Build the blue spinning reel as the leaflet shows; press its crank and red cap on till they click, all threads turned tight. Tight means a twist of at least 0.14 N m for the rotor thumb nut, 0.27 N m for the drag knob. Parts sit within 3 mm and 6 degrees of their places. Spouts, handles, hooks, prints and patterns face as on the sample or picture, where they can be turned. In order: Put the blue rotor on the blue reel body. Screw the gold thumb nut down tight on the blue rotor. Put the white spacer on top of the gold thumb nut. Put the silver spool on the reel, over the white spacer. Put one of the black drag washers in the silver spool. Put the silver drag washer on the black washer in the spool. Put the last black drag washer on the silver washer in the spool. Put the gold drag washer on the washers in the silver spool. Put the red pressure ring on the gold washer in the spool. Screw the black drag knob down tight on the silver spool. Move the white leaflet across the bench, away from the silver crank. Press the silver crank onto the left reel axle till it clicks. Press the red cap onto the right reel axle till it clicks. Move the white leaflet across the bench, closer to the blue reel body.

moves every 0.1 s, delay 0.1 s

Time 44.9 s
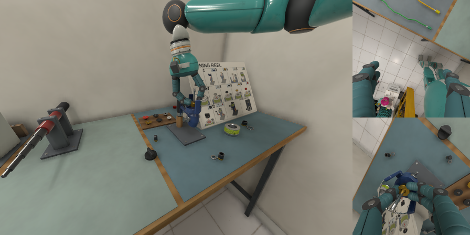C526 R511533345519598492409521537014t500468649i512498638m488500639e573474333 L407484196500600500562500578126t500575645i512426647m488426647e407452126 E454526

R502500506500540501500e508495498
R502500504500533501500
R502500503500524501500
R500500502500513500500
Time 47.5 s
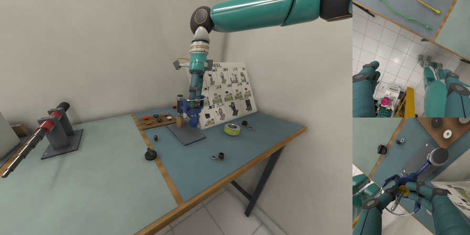C526 R516533347494598481528519594018t500463649i512497639m488499640e588469328 L407484196500600500562500578126t500575645i512426647m488426647e407452126 E454526

Rt500479494m500491495
Rt500479494i500500501m500495496
Ri500499500m500501499
hold
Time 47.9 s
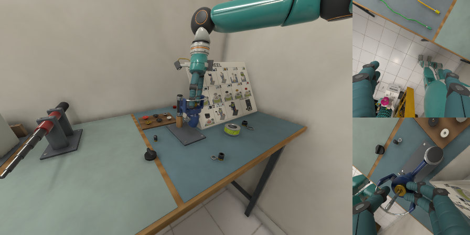C526 R517533348494598481529519594033t500445646i512499639m488492637e588469328 L407484196500600500562500578126t500575645i512426647m488426647e407452125 E454526

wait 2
R498499495
R498498496
Rm500508505
Rt500487497m500513507
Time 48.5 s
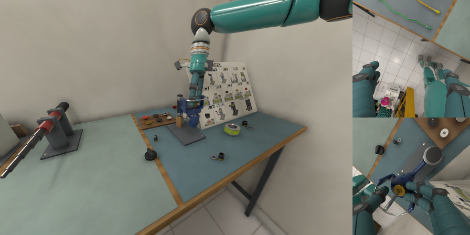C526 R517534349494598481529520594034t500444646i512498639m488492636e587469328 L407484196500600500562500578126t500575645i512426647m488426647e407452125 E454526

Rt500491499m500517509
Rt500494500m500516507
Rt500496500m500509503
R499500496499498500500t500497500m500500499
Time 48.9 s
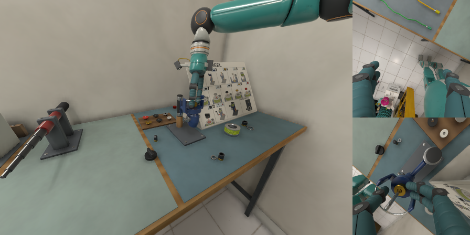C526 R517533349494598481529520594039t500445646i512498639m488505643e587469328 L407484196500600500562500578126t500575645i512426647m488426647e407452125 E454526

R498499496500494500500
R497496497500490500500
R498487497500490500500t500496500m500497499
R498477497500493500500t500498500
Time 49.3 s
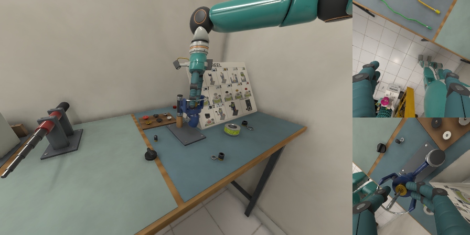C526 R516533349496598481522520595037t500448647i512498639m488506642e586469329 L407484196500600500562500578126t500575645i512426647m488426647e407452125 E454526

R499471497t500498500
R499470497t500498501
R500476499t500501501
R500483501
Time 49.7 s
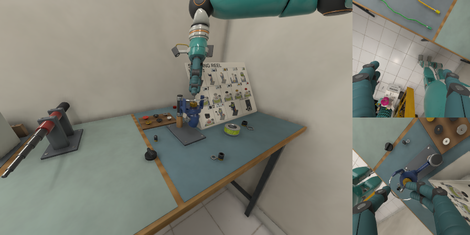C526 R516522348497598480517520597037t500447648i512498639m488504642e586466329 L407484196500600500562500578126t500575645i512426647m488426647e407452126 E454526

R500491501
R500496500
hold
hold
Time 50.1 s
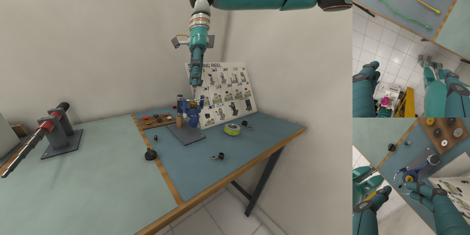C526 R516517348497598480516520597035t500449648i512498639m488504642e586464329 L407484196500600500562500578126t500575645i512426647m488426647e407452126 E454526

hold
R495496500500501500500
R488494501500503499500e489499504
R475504502500506498500
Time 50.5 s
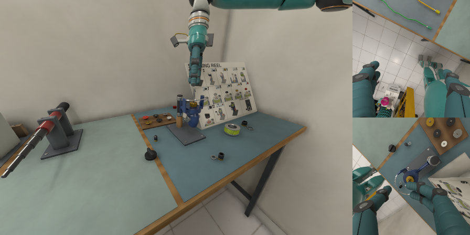C526 R514516348497598480518520596035t500449648i512498639m488504642e585465329 L407484196500600500562500578126t500575645i512426647m488426647e407452126 E454526

R462517503499509497500
R455524504499511497500
R454526504499512498500
R460529503499511498500
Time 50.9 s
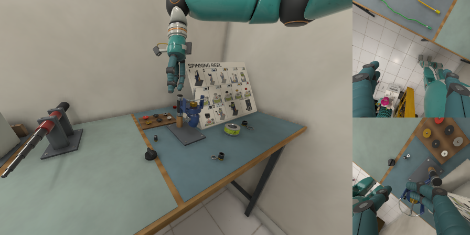C526 R498523350498598479532520593035t500449648i512498639m488504642e570470333 L407484196500600500562500578126t500575645i512426647m488426647e407452126 E454526

R467533502500508498500
R480530501500505499500
R492523501
R499513501
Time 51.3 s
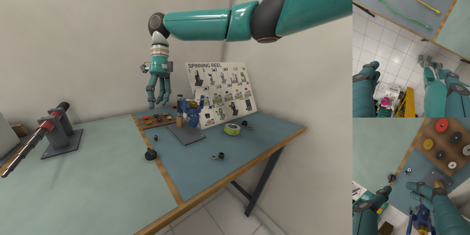C526 R486536350499598478542520588035t500449648i512498639m488504642e556478334 L407484196500600500562500578126t500575645i512426647m488426647e407452126 E454526

hold
hold
hold
B504500500
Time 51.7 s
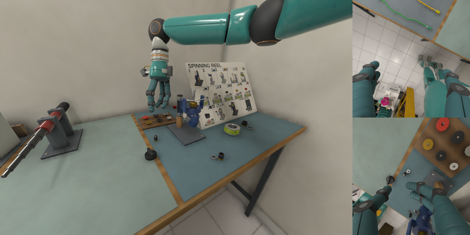C526 R486538351498598479542520588035t500449648i512498639m488504642e555480334 L407484196500600500562500578126t500575645i512426647m488426647e407452126 E454526

B517500501
B531499502
B538499502
B534499501
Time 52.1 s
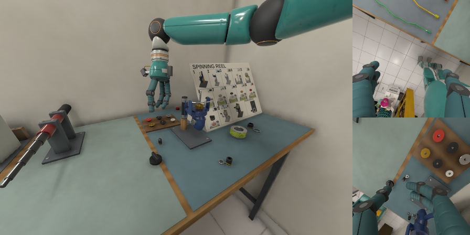C526 R485538351498598479542520588035t500449648i512498639m488504642e557480333 L407484196500600500562500578126t500575645i512426647m488426647e408452124 E454526

B520500501
hold
hold
hold
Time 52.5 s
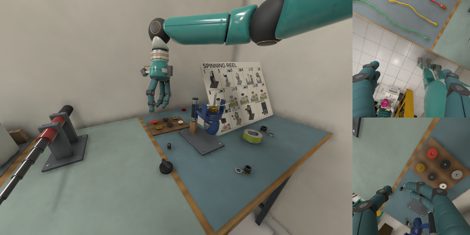C526 R486538351498598479542520588035t500449648i512498639m488504642e556480334 L407484196500600500562500578126t500575645i512426647m488426647e407452126 E454526

hold
hold
hold
hold
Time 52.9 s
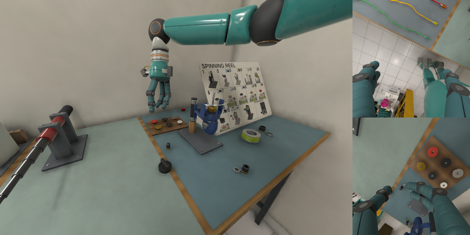C526 R486538351498598479542520588035t500449648i512498639m488504642e556480334 L407484196500600500562500578126t500575645i512426647m488426647e407452125 E454526

hold
R500501500
R500500501
R504500504
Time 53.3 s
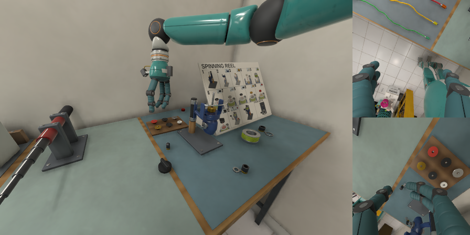C526 R486538351498598479542520588035t500449648i512498639m488504642e556480334 L407484196500600500562500578126t500575645i512426647m488426647e407452125 E454526

R510500510
R518502518
R525503526
R529504530
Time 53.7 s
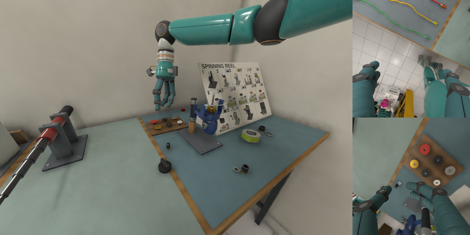C526 R491539357498598479542520588035t500449648i512498639m488504642e558480334 L407484196500600500562500578126t500575645i512426647m488426647e407452126 E454526

R530503531
R524502525
R518502518501500500500
R511501511
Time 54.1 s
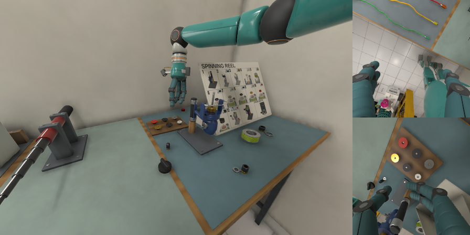C526 R503540368498598478542520588035t500449648i512498639m488504642e562479334 L407484196500600500562500578126t500575645i512426647m488426647e407452126 E454526

hold
hold
hold
hold
